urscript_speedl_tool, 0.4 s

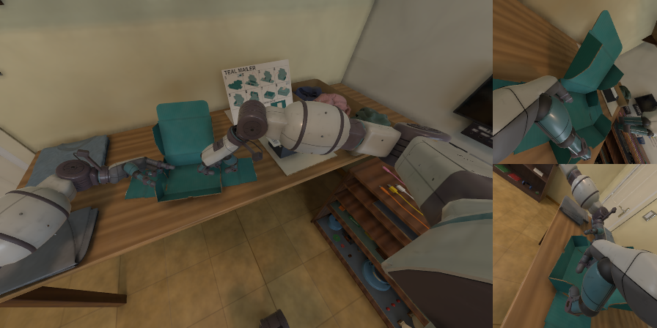R -100 482 379, -2 99 14, -99 0 -14, 20, tips 24 29 133, 25 86 135, 9 54 92. L -330 505 390, 95 21 -23, -13 -39 -91, 75, tips 21 8 153, 21 -122 155, 8 -54 93. Base. Camera 592, 0 75 66, 100 0 0

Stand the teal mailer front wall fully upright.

speedl(in_tool([-0.012, -0.011, 0.089, -0.01, 0.00, -0.03]), a=5) # right
rq_move(214) # right
set_thumb([0.000, 0.000, 0.000]) # right
set_index([0.000, -0.005, 0.000]) # right
set_middle([0.000, 0.000, 0.000]) # right
speedl(in_tool([0.000, 0.000, 0.000, 0.00, 0.00, 0.00]), a=5) # left
rq_move(80) # left
set_thumb([0.000, 0.000, 0.000]) # left
set_index([0.002, 0.001, 0.000]) # left
set_middle([-0.001, 0.003, 0.000]) # left
set_base([0.000, 0.000, 0.000])
